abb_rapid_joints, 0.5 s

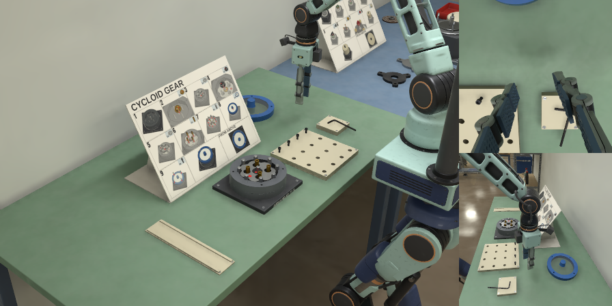R joints 21 33 12 103 -9 46 -21, 510 -98 100, -1 0 -100, 28 -96 -1, 50. Torso joints 375. Base. Camera -506 1442 1064, 55 -63 -55, -76 -65 0
MoveAbsJ [21.2,32.6,12.4,102.5,-9.0,46.5,-20.7], vmax, fine, tool0;
g_MoveTo 49.8;
Set_torso [375.3];
Set_base [0.0,0.0,0.0];

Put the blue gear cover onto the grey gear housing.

MoveAbsJ [12.7,50.9,11.6,67.9,-10.0,62.0,-17.4], vmax, fine, tool0;
